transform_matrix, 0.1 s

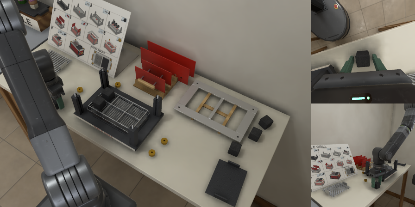R 341 406 25, 0 -1 -100, 21 98 -1, 56. Base. Camera -95 -343 984, 53 33 -78, 55 -84 2
matrix: -0.977 0.213 0.004 0.341 0.213 0.977 -0.006 0.406 -0.005 -0.005 -1.000 0.025; gripper: 0.056
base: 0.000 0.000 0.000

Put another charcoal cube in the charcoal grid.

matrix: -0.977 0.213 0.006 0.341 0.213 0.977 0.005 0.405 -0.005 0.006 -1.000 0.025; gripper: 0.030
